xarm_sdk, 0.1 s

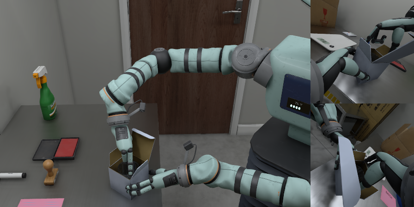R 541 -339 94, -6 4 -100, 61 79 0, 53, tips 9 -4 104, 13 85 105, 5 38 53. L 515 -308 48, 2 -93 -37, -100 -2 0, 81, tips 5 -17 107, 18 -112 88, 3 -111 91. Camera 950 167 687, -61 -60 -52, -69 72 -1
right.set_servo_cartesian([541.1, -339.0, 94.4, -180.0, -4.0, 142.1])
right.set_gripper_position(558)
right.move_thumb(9.0, -4.4, 103.7)
right.move_index(13.0, 84.7, 105.3)
right.move_middle(5.0, 37.7, 52.8)
left.set_servo_cartesian([515.1, -307.9, 47.7, -179.8, -68.3, -88.9])
left.set_gripper_position(850)
left.move_thumb(5.2, -16.8, 106.7)
left.move_index(17.7, -111.9, 88.1)
left.move_middle(3.2, -111.0, 90.6)

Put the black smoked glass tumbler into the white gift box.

right.set_servo_cartesian([541.6, -339.2, 136.5, -180.0, -4.1, 142.7])
right.set_gripper_position(571)
right.move_thumb(11.0, -4.4, 104.9)
right.move_index(16.0, 87.7, 105.3)
right.move_middle(5.0, 37.2, 53.5)
left.set_servo_cartesian([514.9, -307.7, 48.0, -179.5, -68.2, -89.1])
left.set_gripper_position(712)
left.move_thumb(5.5, -21.3, 106.7)
left.move_index(17.7, -110.0, 90.3)
left.move_middle(3.4, -110.2, 91.4)
